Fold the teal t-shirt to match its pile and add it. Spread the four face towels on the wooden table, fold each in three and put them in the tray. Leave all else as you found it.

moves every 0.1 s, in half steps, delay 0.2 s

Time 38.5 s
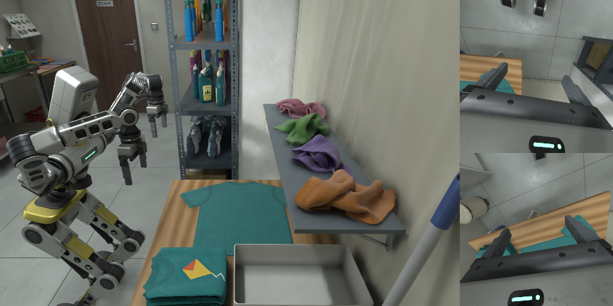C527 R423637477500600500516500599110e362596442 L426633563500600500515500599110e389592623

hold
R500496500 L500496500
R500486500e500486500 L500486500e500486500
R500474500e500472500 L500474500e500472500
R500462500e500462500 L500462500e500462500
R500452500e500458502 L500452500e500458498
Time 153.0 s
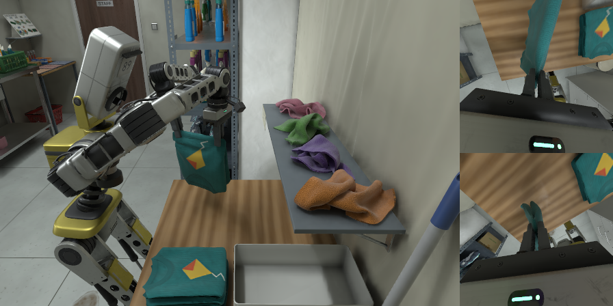C527 R495608473500600500456500410008e454567418 L462607490522597490457500410007e463574565

B512499430
B512499431
R498500500 B511499437
B509500445
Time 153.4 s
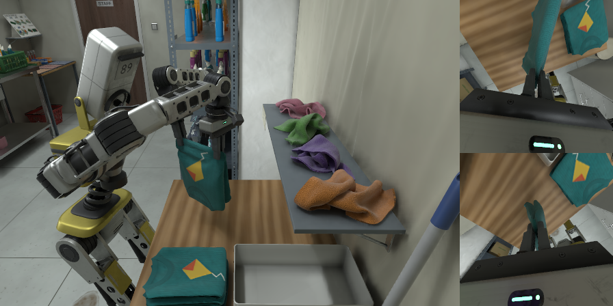C527 R495608450499600500439500421008e444567405 L466607473519597485439500421007e482574547

B507500458
B505500472
L500500502 B502500488
R501500504 L499500504
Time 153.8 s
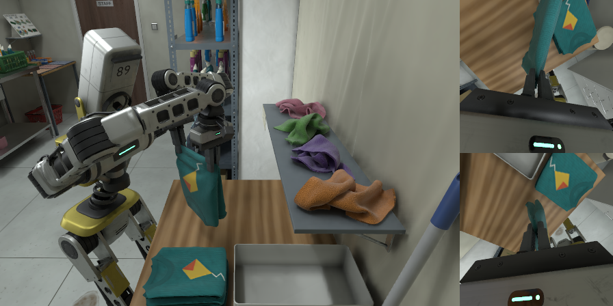C527 R492608434500600500428500430008e433567396 L467607461517597483428500430007e495574529

hold
hold
L500500498
hold
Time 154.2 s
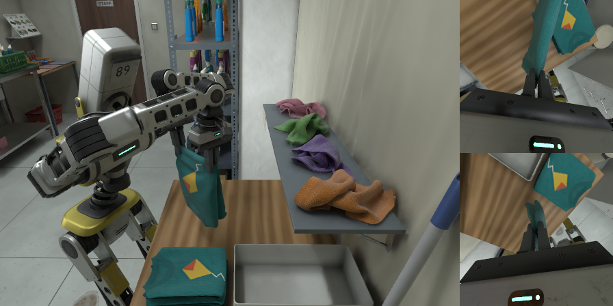C527 R492608433499600500427500432008e432567395 L467607460517597482427500432007e496574527

R500498500
hold
hold
hold
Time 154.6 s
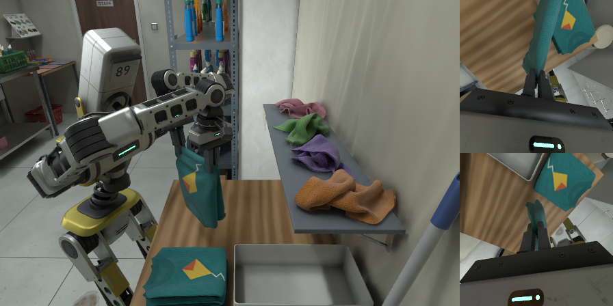C527 R492608433499600500427500432008e432567395 L467607460517597482427500432007e496574527

hold
hold
hold
hold
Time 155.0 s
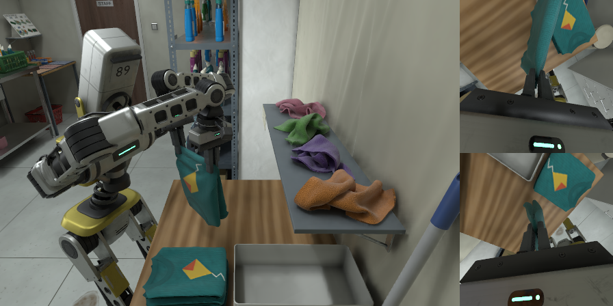C527 R492608432499600500427500432008e432567395 L467607460517597482427500432007e496574527

hold
R493500489500504500500 L497500492500504500500
R487500478500508500500 L492500483500508500500
R480500465500512498500 L490500472500512500500
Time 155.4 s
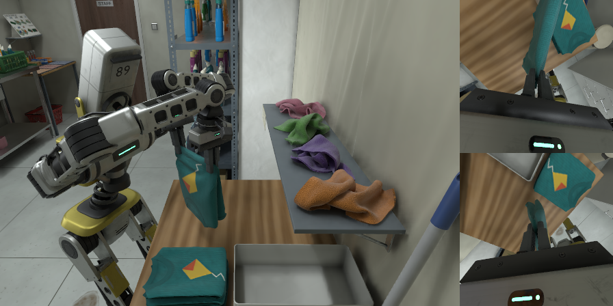C527 R492608432499600500427500432008e432567395 L467607460517597482427500432007e496574527

R475500458500514498500 L486500468500516498500
R470500454500516500500 L485502464500518498500
R466500451502518500500 L483502461500520498500
R464502451502518498500 L481502461500520498500
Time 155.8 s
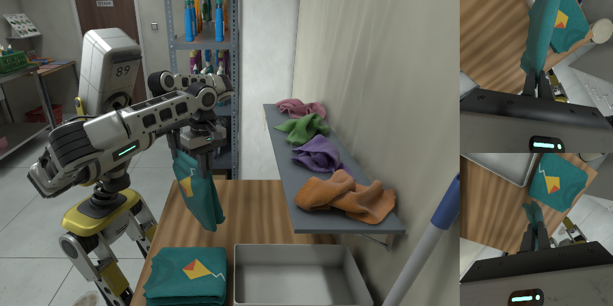C527 R487608425500600500421501439008e427567389 L464607454516597481420501439007e496573522

R462502451500518498500 L481502461500520500500
R462502453500520500500 L481502461500520500500
R462502455500520500500 L481502463500520498500
R460502454500518500500 L480502465500520498500
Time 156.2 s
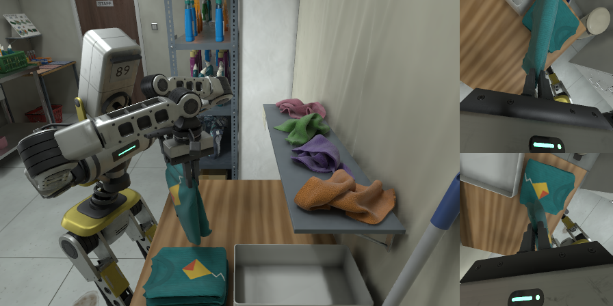C527 R479609414502600501413502450007e418568380 L460608445513597479412502452007e494573514

R459502456500518498500 L480502465500520498500
R459502458500518498500 L480502467500520498500
R457502458500520500500 L480504467500520498500
R457502458500520500500e447508477 L480504469500520498500
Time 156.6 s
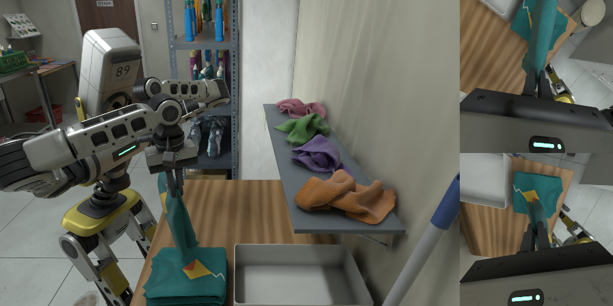C527 R470609404503600501407503463007e407570372 L456609437512597478406503465007e492574506

R457504460500520498500e444510479 L482504469500520498500
R454506464501520496500e444516479 L480506471500520498500
R454506466501520496500 L480508471501520496500
R452508465500522498500 L477508473501520496500
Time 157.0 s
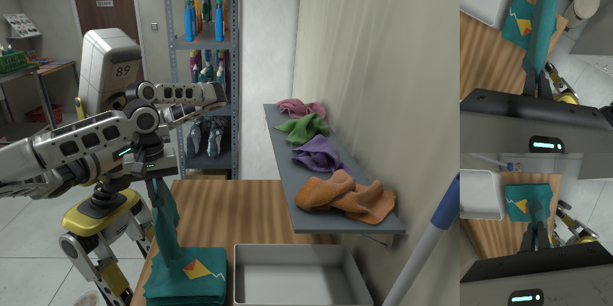C527 R461610396505600501403505477007e396572367 L452609431510597477402505479007e490574499

R450508467500522498500 L479508473500520498500
R453508472500518498500 L481508475500518498500
R459508476500516498500 L483508480501516496500
R466508481500514498500 L484508486498514498500
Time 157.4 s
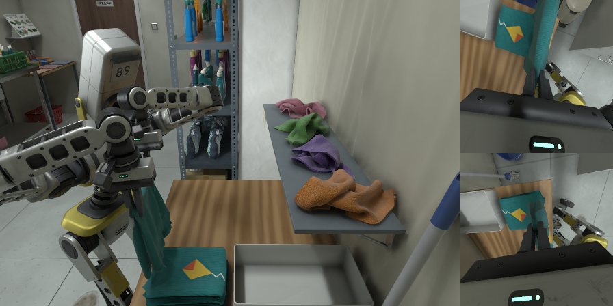C527 R450612388507600500401507493007e384577363 L447611425508597476400507493007e487575493

R474506486500510498500 L489506489498510498500
R485502492500506500500 L495502493
L498500498500502500500
hold
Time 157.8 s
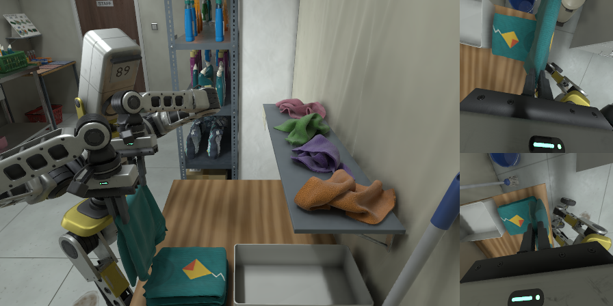C527 R444613385509600500400509501007e375582360 L444613422508597475400509501007e485576489

hold
hold
hold
hold
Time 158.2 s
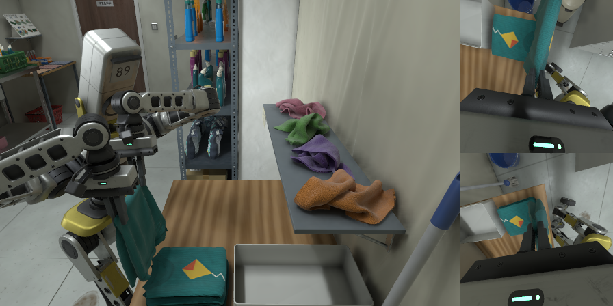C527 R443613385508600500400508502007e375582360 L444613421508597475400509502007e484576489

hold
hold
hold
hold
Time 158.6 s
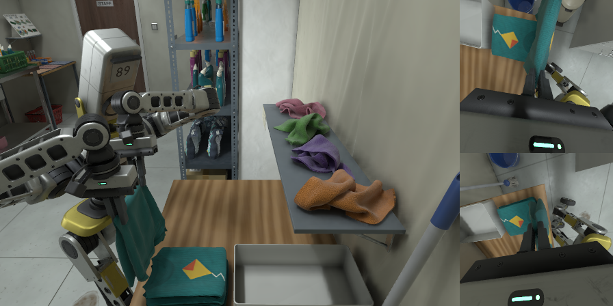C527 R443613385508600500400508502007e375582360 L444613421508597475400509502007e485576489

hold
hold
hold
hold
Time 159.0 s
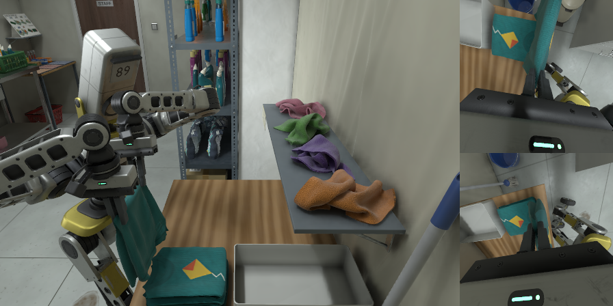C527 R443613385508600500400508502007e375582360 L444613421508597475400509502007e485576489

hold
R498508500 L496506501
R494516501 L494514501
R492522501 L494522501
R494524501 L494526503
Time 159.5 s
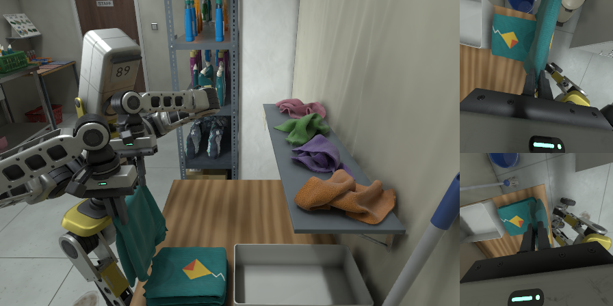C527 R443614385509600500400509502007e375583360 L444613422508597475400509502007e485576489

R496526501 L496528503
R500526502 L500526502
R508524501 L508524501502502502500
R516522500500500502500 L516520500
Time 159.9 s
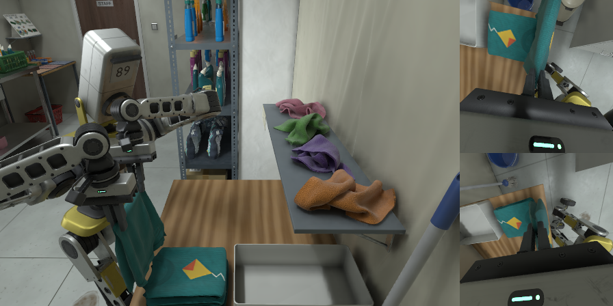C527 R442619385508600500400508502007e373586359 L442618422508597475400509502007e485578489

R526520499499500504500e524486503 L526518499499500504500
R533518498499500504500 L532518500
R532516500 L532518500500500502500
R530518500502500502500 L530518500502500502500
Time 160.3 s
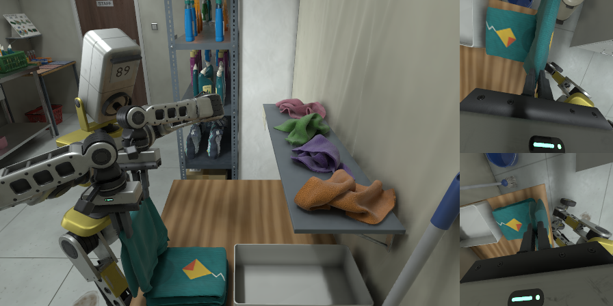C527 R444623385507600500400507502007e376585359 L445623422507597476400507503007e488582490

R528518500502500502500 L528518500502502502500
R526520499500500502500 L528520500500502502500
R526520499500502502500 L526520499500500502500
R524520499500502502500 L524520499500500502500
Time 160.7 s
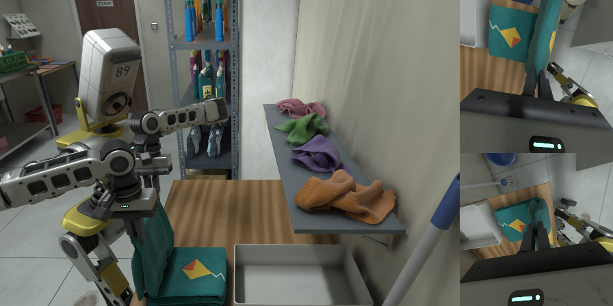C527 R451627385505600500400505502007e382583360 L452627422505597476400505502007e492585493

R524520499500500502500 L524520499500500502500
R524520499 L524522499500500502500
R524522499500500502500 L524522499500502502500
R524522499 L524522499500502502500
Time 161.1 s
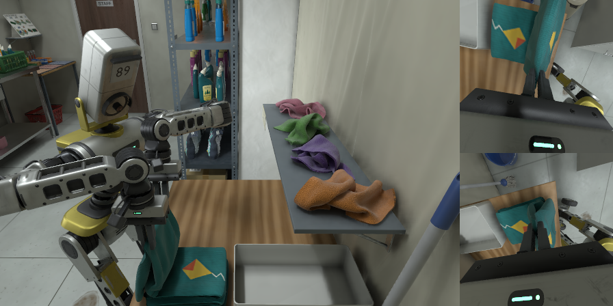C527 R457632385503600500400503502007e388583360 L457631422503597476400504502007e495589495

R524522499500500502500 L524522501500500502500
R524522499 L524522501500500502500
R522522501500500502500 L520520499
R518518500 L518518498500500502500
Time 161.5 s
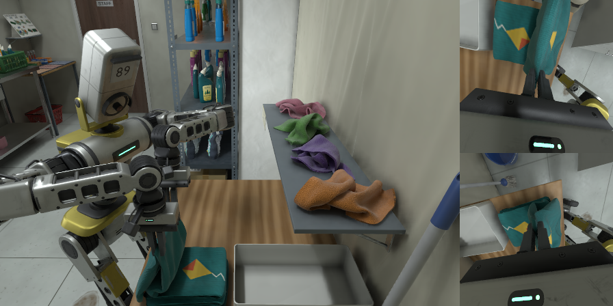C527 R463637384502600500400502502007e393583361 L463637422501597476400502502007e497593498

R514516500 L516514500
R512512500 L512512502
hold
R502500500500500502500
